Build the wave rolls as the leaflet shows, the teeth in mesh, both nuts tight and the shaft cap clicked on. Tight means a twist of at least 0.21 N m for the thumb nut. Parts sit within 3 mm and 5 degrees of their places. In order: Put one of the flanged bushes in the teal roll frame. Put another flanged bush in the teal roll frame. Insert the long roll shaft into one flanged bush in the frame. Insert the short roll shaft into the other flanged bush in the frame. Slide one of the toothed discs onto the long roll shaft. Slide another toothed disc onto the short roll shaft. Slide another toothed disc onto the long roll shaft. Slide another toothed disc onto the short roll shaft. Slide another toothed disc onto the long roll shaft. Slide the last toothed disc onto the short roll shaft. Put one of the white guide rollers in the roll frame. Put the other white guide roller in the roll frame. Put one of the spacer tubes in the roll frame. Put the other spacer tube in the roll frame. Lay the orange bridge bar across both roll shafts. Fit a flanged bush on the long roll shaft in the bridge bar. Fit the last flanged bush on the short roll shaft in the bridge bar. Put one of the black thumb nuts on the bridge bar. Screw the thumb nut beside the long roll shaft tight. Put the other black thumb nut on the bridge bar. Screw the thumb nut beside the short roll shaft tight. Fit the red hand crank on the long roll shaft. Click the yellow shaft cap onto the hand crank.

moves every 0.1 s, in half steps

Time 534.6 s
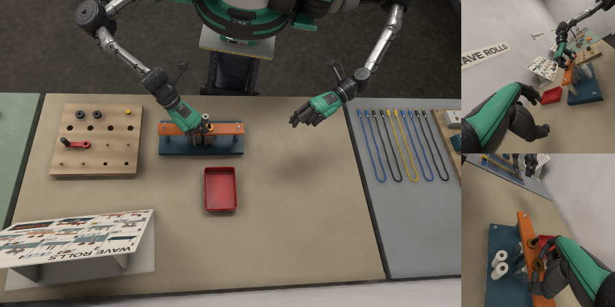C566 R490705355506600500582495443018t518524607i518568608m507545562r490543556l478542551e410667428 L578690358458587473573550547050t515486624i524421626m506421626r490459566l478461559e654637451

R500478500t499497500m500499506r500498504l500498504
R500470500t499499500i499503500r500497505l501497504
R500466500m500500506r500499506l501499505
R500468500m500500506
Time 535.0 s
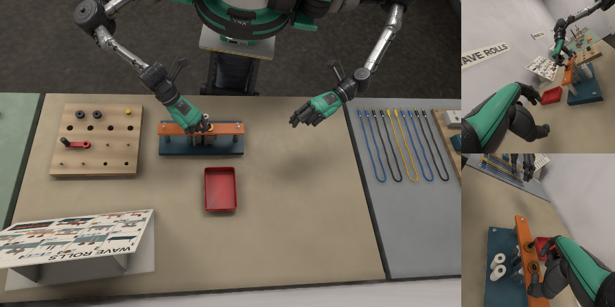C566 R490699355506600500582495443022t517521607i516573608m507544569r490540561l478539555e410665427 L578690358458587473573550547050t515486624i524421626m506421626r490459566l478461559e654637451

R500476500r500501503l500500502
R500486500m500500503r500500502l500500502
Rr500500502
Rm500500501l500500502
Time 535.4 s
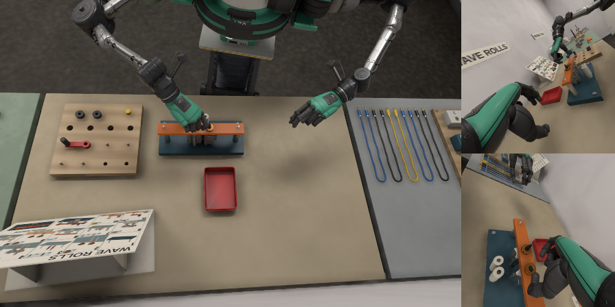C566 R490696355506600500582495443022t517521607i516573608m507543574r490541565l478539559e409664427 L578690358458587473573550547050t515486624i524421626m506421626r490459566l478461559e654637451

Rr500499501
Rr500499501l501500501
Rt500498503i500503505m499500504
Rt501490513i501513515m499502521
Rt502478517i504525516m498522542
Rt500472512i506527509m500555545
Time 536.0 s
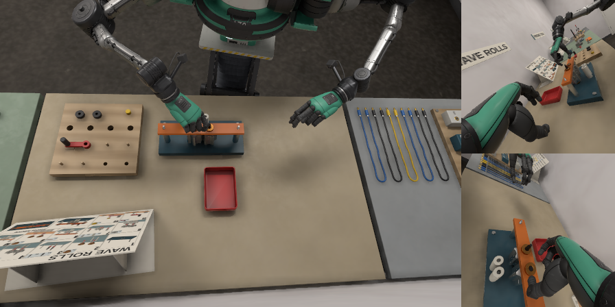C566 R490696355506600500582495443041t518511619i517588623m505546597r490540566l479539559e409664427 L578690358458587473573550547050t515486624i524421626m506421626r490459566l478461559e654637451

Rt499478504i505515503m501554529
Rt498489499i504505500m502541508
Rt498495499i502503500m501518500
hold
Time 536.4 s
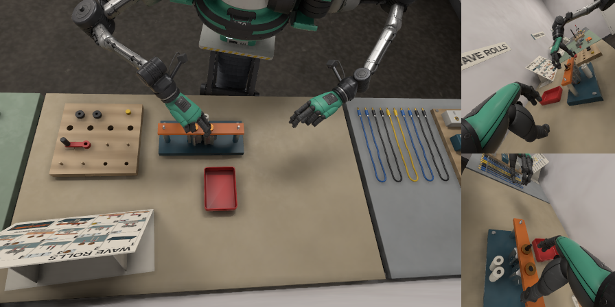C566 R490696355506600500582495443096t516490623i523603625m506604625r490540566l479539559e409664427 L578690358458587473573550547050t515486624i524421626m506421626r490459566l478461559e654637451

hold
hold
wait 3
R484488504t500508501i500492501m500496499
R465476509500498500500t500514501i500487501m500491499
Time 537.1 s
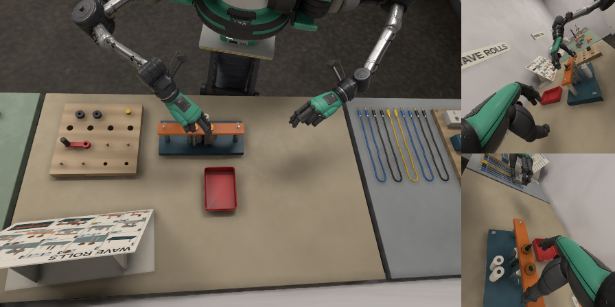C566 R489695355506600500582495443096t515490623i523604625m506605625r490540566l479539559e409664427 L578690358458587473573550547050t515486624i524421626m506421626r490459566l478461559e654637451

R438476515500494500500t500515501i500485501m500488500
R419484522500492502500t499513500i500488500m500487500
R401492524500492502500t499513500i500488500m500487500
R391496527500492502500t500513500i500488500m500488500
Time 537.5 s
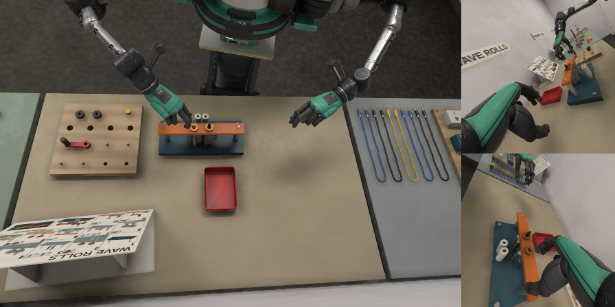C566 R473692359505600500585496447065t515508624i523586625m506589625r490540566l479539559e403655438 L578690358458587473573550547050t515486624i524421626m506421626r490459566l478461559e654637451

R387502528500492502500t500507500i500494500m500488500
R389506527500490502500t500504500i500495500m500495500
R389510527500490502500t500502500i500497500m500495500
R389514525500490502500t500501500i500498500m500499500
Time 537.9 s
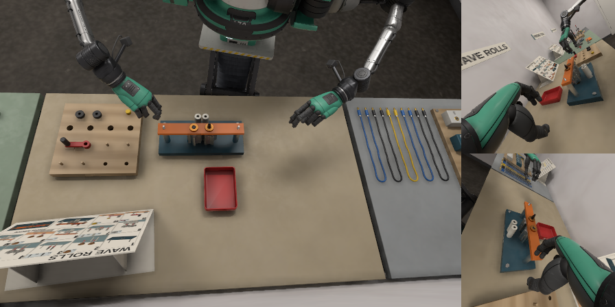C566 R450693365504600500588497453048t515516624i523578625m506580625r490540566l479539559e399639452 L578690358458587473573550547050t515486624i524421626m506421626r490459566l478461559e654637451

R389516525500492502500t501508499i500496499m500495499r500500498l500500499
R389520527500492502500t500501500i500499500m500499500r499500500l500499500
R390526529501490504500t500507499i500496500m500496500r500500499l500500499
R392530529501490504500t500497501i500501501m500500501r500500501l500500501
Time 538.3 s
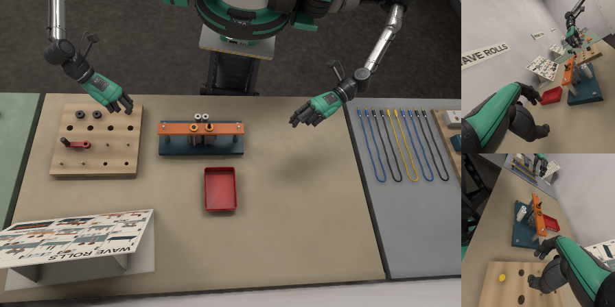C566 R426697370502600500591498458041t515520624i523575625m506576625r490540565l479539559e399629458 L578690358458587473573550547050t515486624i524421626m506421626r490459566l478461559e654637451

R395536526500490502500i500501500
R401544524500492502500t500496500
R416552520501492504500
R436556516501494504500
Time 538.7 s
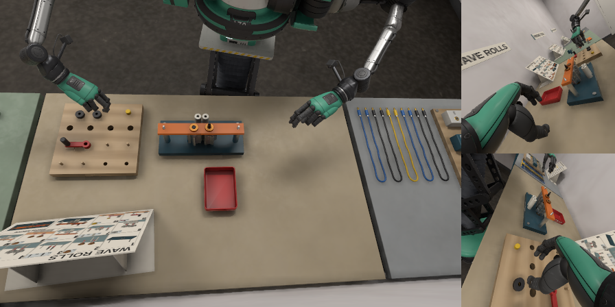C566 R406706375501600500593499464044t515517624i523576625m506576625r490540566l479539560e399631457 L578690358458587473573550547050t515486624i524421626m506421626r490459566l478461559e654637451

R459550510500496502500
R481540505
R494522501
hold
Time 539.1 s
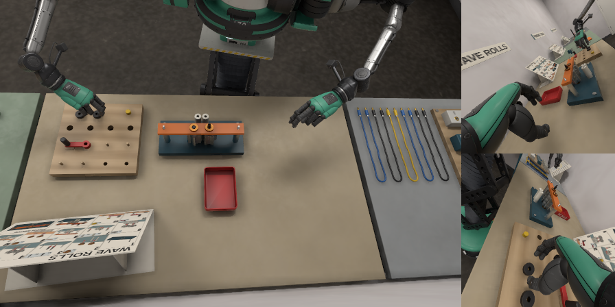C566 R400714377500600500594500466044t515517624i523576625m506576625r490540566l479539560e399636455 L578690358458587473573550547050t515486624i524421626m506421626r490459566l478461559e654637451

hold
hold
hold
R500510500
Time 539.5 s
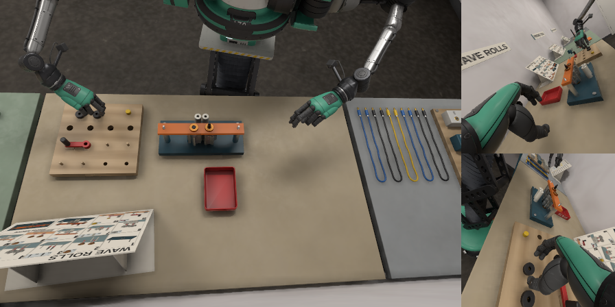C566 R400714377500600500594500466044t515517624i523576625m506576625r490540566l479539560e399636455 L578690358458587473573550547050t515486624i524421626m506421626r490459566l478461559e654637451

R500520500
R500530500
R500530498
R501526498
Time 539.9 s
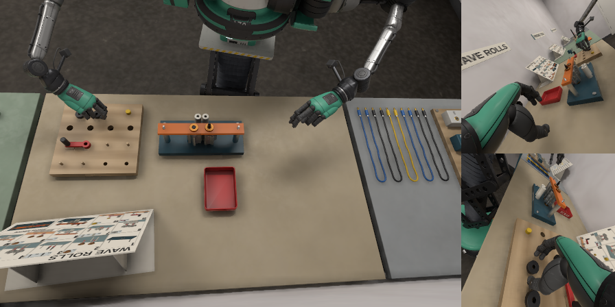C566 R400720377500600501594500466044t515517624i523576625m506576625r490540566l479539560e399639454 L578690358458587473573550547050t515486624i524421626m506421626r490459566l478461559e654637451

R500518500
R500510500
hold
hold
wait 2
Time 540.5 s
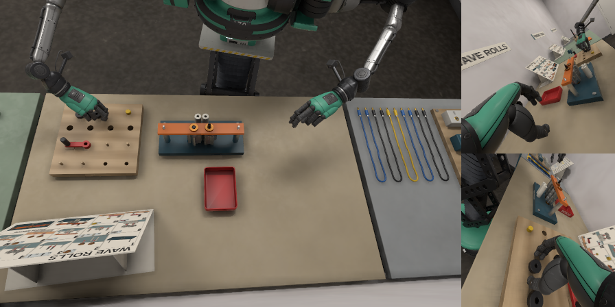C566 R400722377500600500594500466044t515517624i523576625m506576625r490540566l479539560e399641453 L578690358458587473573550547050t515486624i524421626m506421626r490459566l478461559e654637451

R500500500t500503500i500498500m500497500
Rt500505500i500495500m500495500
R500502500m500495500
Rt500504500i500495500m500495500
Rt500503500i500495500m500495500
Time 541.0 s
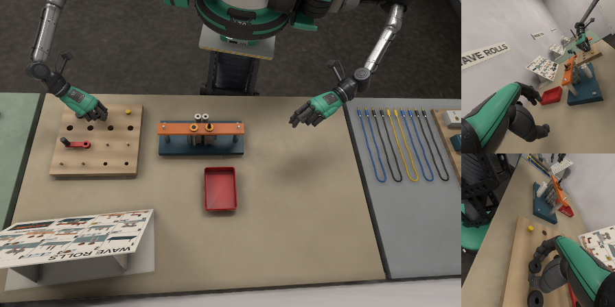C566 R400722377500600500594500466034t515522624i523571625m506571626r490540566l479539560e399641453 L578690358458587473573550547050t515486624i524421626m506421626r490459566l478461559e654637451

Rt500503500m500495500
Rt500503500i500495500m500495500
Rt500503500i500495500m500495500
Rt500504500i500495500m500494500
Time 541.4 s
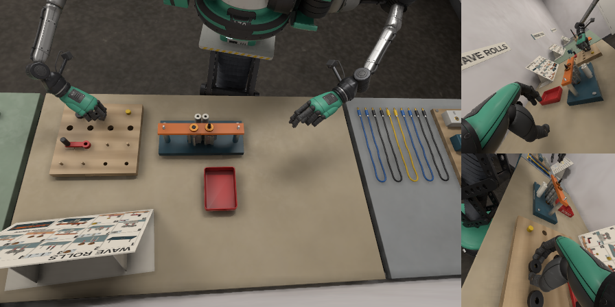C566 R400722377500600500594500466026t515524624i524566625m506565626r490540566l479539560e399641453 L578690358458587473573550547050t515486624i524421626m506421626r490459566l478461559e654637451

Rt500502500i500499500m500499499
Rt500508498i500498499m500497498r500500498l500500498
Rt501514496i499496498m500495497r500500497l501500497
Rt501515496i499494498
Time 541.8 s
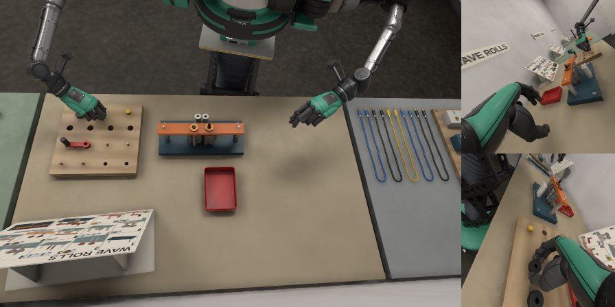C566 R400722377500600500594500466024t516526624i524565625m506564625r490540564l479539558e399641453 L578690358458587473573550547050t515486624i524421626m506421626r490459566l478461559e654637451

Ri499492498m500492497r500500497l501501497
Rr500500497
Rl500500498
R500496500r500500497l500500498
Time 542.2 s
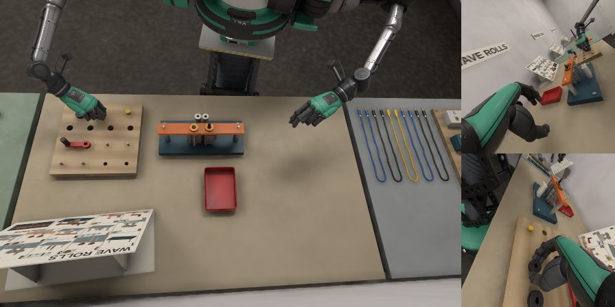C566 R400722377500600500594500466023t516526624i524565625m506564625r490540561l479540555e399641453 L578690358458587473573550547050t515486624i524421626m506421626r490459566l478461559e654637451

R504480501
R510460500500498500500r500501497l500501498
R530444497500494500500
R551438492500492500500
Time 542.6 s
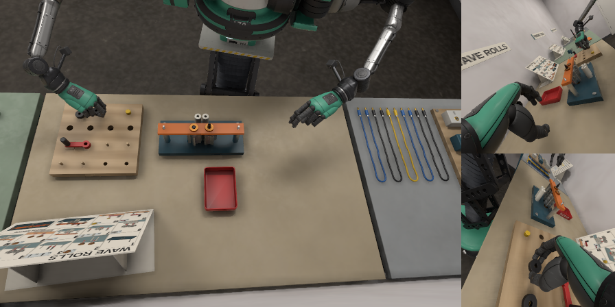C566 R403715376500600500595500467023t516526624i524565625m506563625r490541558l479541553e399637455 L578690358458587473573550547050t515486624i524421626m506421626r490459566l478461559e654637451

R573440488500490500500m499493498r500501498l500501498
R589444486500488500500
R598450486500486498500
R601458485501484498500m500493497r499502499
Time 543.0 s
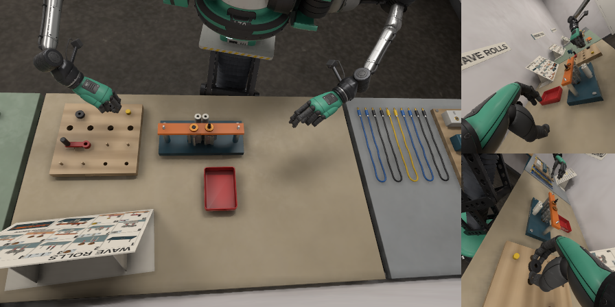C566 R420704374500600500597500475023t516526624i524565625m506563626r490541556l478542551e399633456 L578690358458587473573550547050t515486624i524421626m506421626r490459566l478461559e654637451

R603464485501484498500
R603466483500484500500
R605470483500484500500
R607472484500484498500e507556453
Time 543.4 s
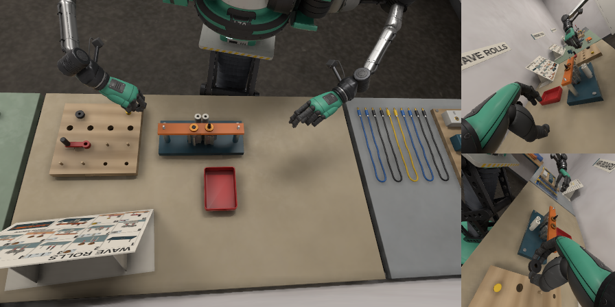C566 R442697370500600501599500487023t516526624i524564625m506563625r490543556l478542551e399642450 L578690358458587473573550547050t515486624i524421626m506421626r490459566l478461559e654637451

R607474484500484498500e512556441
R607476484500484498500e518554432
R607480484500484500500
R607482482500484500500
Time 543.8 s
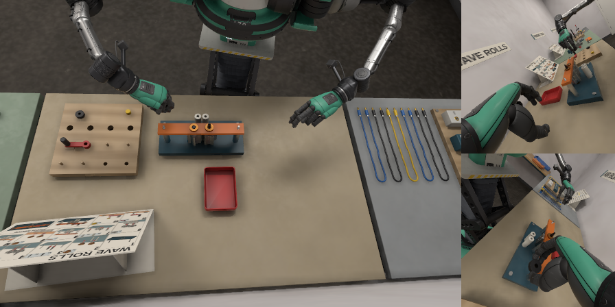C566 R465692367500600501600500498023t516526624i524564625m506563625r490543556l478542551e403654436 L578690358458587473573550547050t515486624i524421626m506421626r490459566l478461559e654637451

R607484484500484498500
R607486484500484498500
R609488484500484500500
R609490484500484500500
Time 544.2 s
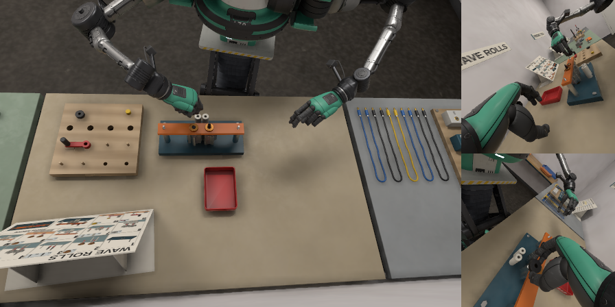C566 R487689363501600501599499510023t516526624i524564625m506563625r490543556l478542551e413663418 L578690358458587473573550547050t515486624i524421626m506421626r490459566l478461559e654637451

R609492484500484500500
R607496484500486498500
R607502484500486498500
R605506485500484498500e575504436
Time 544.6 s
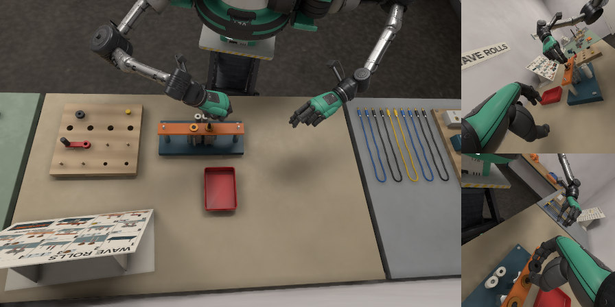C566 R510689360501600502598499521023t516526624i524564625m506563625r490543556l478542551e428667402 L578690358458587473573550547050t515486624i524421626m506421626r490459566l478461559e654637451

R595512485500486500500
R577520487498488499500
R551526492498492499500
R528526495
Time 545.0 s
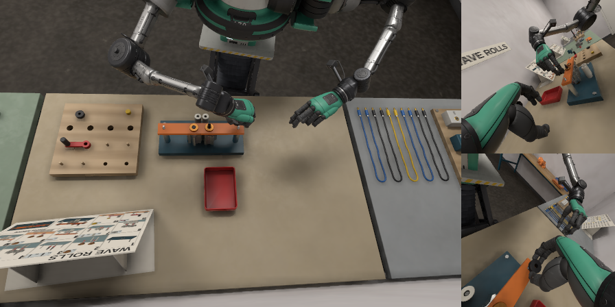C566 R527692357501600502595499530023t516526624i524564625m506563625r490543556l478542551e441668394 L578690358458587473573550547050t515486624i524421626m506421626r490459566l478461559e654637451

R510516498
hold
R500502500
hold
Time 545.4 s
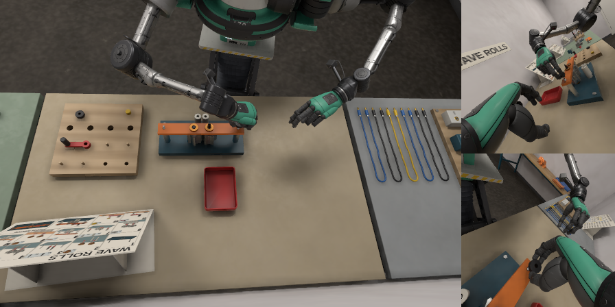C566 R528695357501600502595499530023t516526624i524564625m506563625r490543556l478542551e442669394 L578690358458587473573550547050t515486624i524421626m506421626r490459566l478461559e654637451

hold
hold
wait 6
R498504500502500500500
R498508500
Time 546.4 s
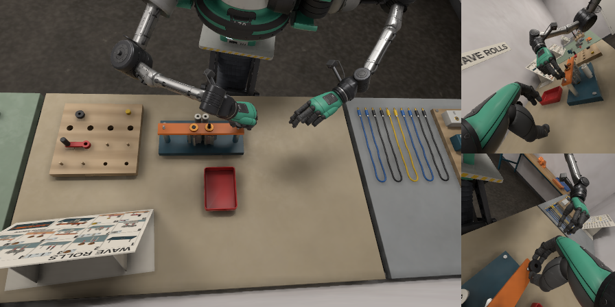C566 R528695357501600502595498530023t516526624i524564625m506563625r490543556l478542551e442669394 L578690358458587473573550547050t515486624i524421626m506421626r490459566l478461559e654637451

R500512500502500500500
R500510500
R500508500
R500506500
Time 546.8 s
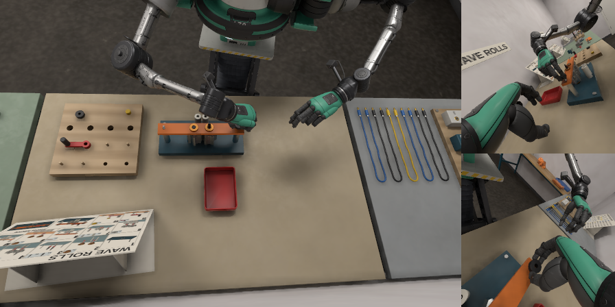C566 R528697357501600503595498530023t516526624i524564625m506563625r490543556l478542551e442670394 L578690358458587473573550547050t515486624i524421626m506421626r490459566l478461559e654637451

R500506500
R500506500
R500506500
R498504500
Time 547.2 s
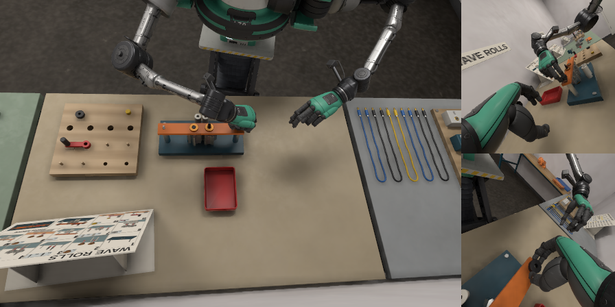C566 R528699357501600503595498530023t516526624i524564625m506563625r490543556l478542551e442671395 L578690358458587473573550547050t515486624i524421626m506421626r490459566l478461559e654637451

hold
R500502500
hold
hold
R500502500502538500500
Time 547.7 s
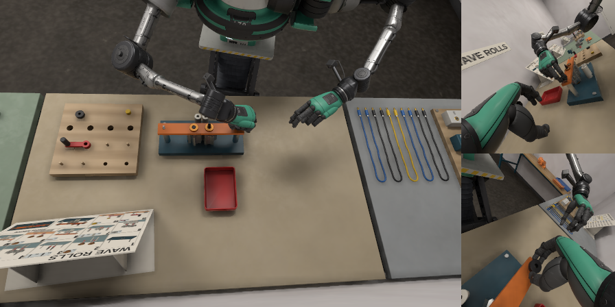C566 R528699357501600503596498528023t516526624i524564625m506563625r490543556l478542551e442671395 L578690358458587473573550547050t515486624i524421626m506421626r490459566l478461559e654637451

R500504500502576501500
R498504500500596502500t500514497m500495498
R499504502501598504500
R500504502501598504500
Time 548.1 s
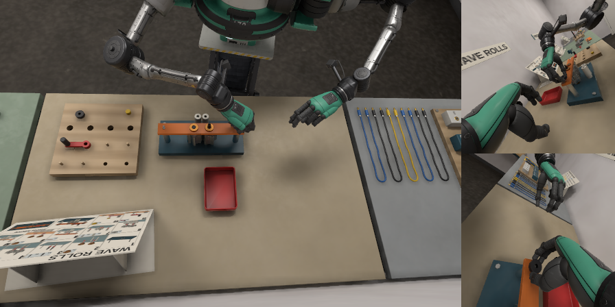C566 R528699357501600503593500462023t514526624i524564625m506564625r490543556l478542551e434673401 L578690359458587473573550547050t515486624i524421626m506421626r490459566l478461559e654637451

R500502500500592502500
R500502500500560500500
hold
Rt504514497m500493498
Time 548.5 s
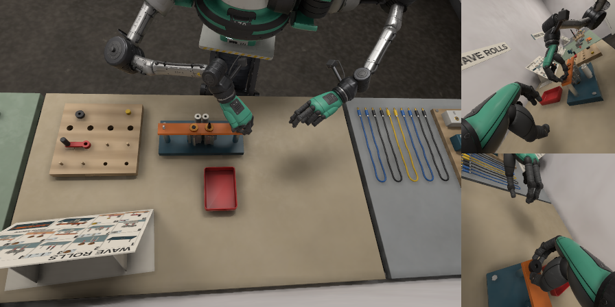C566 R528699357502600503574501433023t514526624i524564625m506564625r490543556l478542551e434675403 L578690358458587473573550547050t515486624i524421626m506421626r490459566l478461559e654637451

hold
hold
R500500500
hold
hold
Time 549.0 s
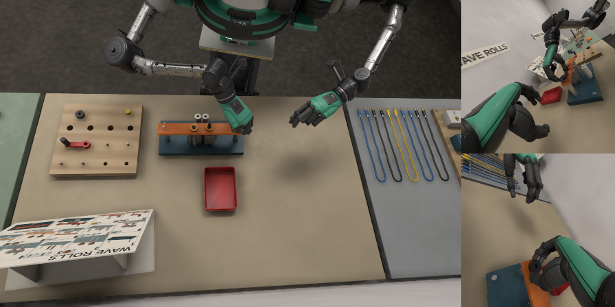C566 R528698357502600503574501433023t515526624i524564625m507563625r490543556l478542551e434675403 L578690358458587473573550547050t515486624i524421626m506421626r490459566l478461559e654637451

hold
R500500500
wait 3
Rt502510498i499495499m500496499
Rt501503500i500498500m500499500
Rt500499500i500501500m500501500
Rt500499500i500501500m500501500
Rt500498500i500502500m500502500
Rt500498500i500503500m500503500
Rt500494500i500507500m500508500r500499502l500499501
Rt500493500i500509500m500510500r500498504l500499504
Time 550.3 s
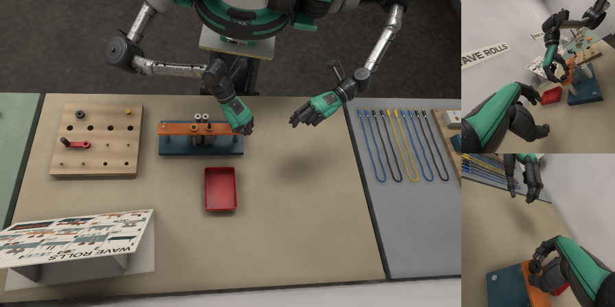C566 R528699357502600503574501433035t515520625i524570626m507570626r490542557l478541551e434675403 L578690358458587473573550547050t515486624i524421626m506421626r490459566l478461559e654637451

Rt500495500r501497505l500499503
Rt500498500i500504500r500499506l501499505
hold
Rr500500504l500500503
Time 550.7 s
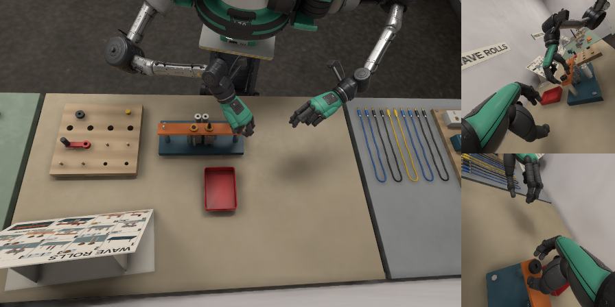C566 R528699357502600503574501433044t515517625i524576626m507576626r490541563l478540557e434675403 L578690358458587473573550547050t515486624i524421626m506421626r490459566l478461559e654637451

R502498500l500500502
R511498493r500500502l500500502
R518498489
R526498496r500500501
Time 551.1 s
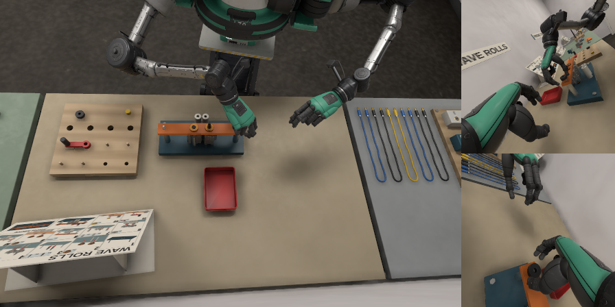C566 R530698356502600503574501433047t514514625i524576626m507576626r490540566l478540559e436675401 L578690358458587473573550547050t515486624i524421626m506421626r490459566l478461559e654637451

R530498503l501499501
R533498500t501505500
R532498488t502508500
R524498473t501510499
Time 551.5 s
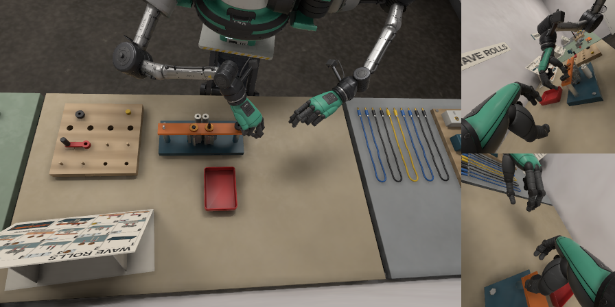C566 R536698355502600504574501433050t518511625i524576626m507576626r490540566l479539560e441675398 L578690359458587473573550547050t515486624i524421626m506421626r490459566l478461559e654637451

R512500464t499512499
R493502465t496510499
R473502467t493507499
R463500482t492502499
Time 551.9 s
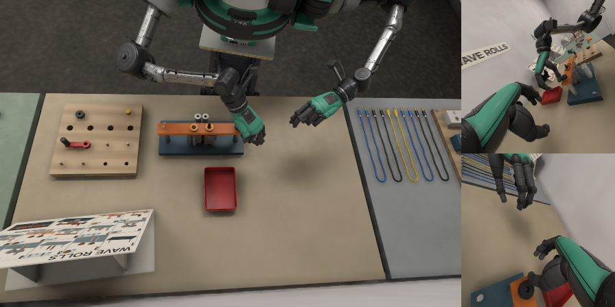C566 R535698349502600503574501433035t517526623i524576626m507576626r490540566l479539560e443674397 L578690358458587473573550547050t515486624i524421626m506421626r490459566l478461559e654637452

R461502499500500500500t494497500
R469500518t497494501
R480500528t499491501
R494500532t501491501
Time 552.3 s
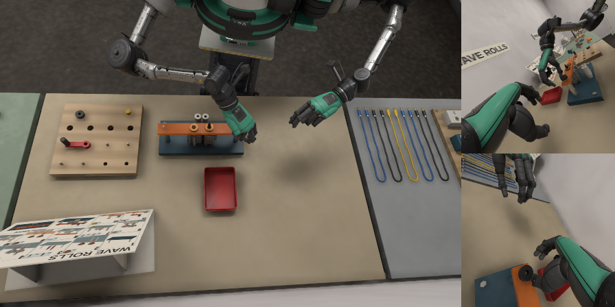C566 R529698352502600503574501433038t509523623i524576626m507576626r490540566l479539560e437674400 L578690358458587473573550547050t515486624i524421626m506421626r490459566l478461559e654637451

R508500533t504491501
R522500530t507493501
R531500519t508497501
R536498504t509501501
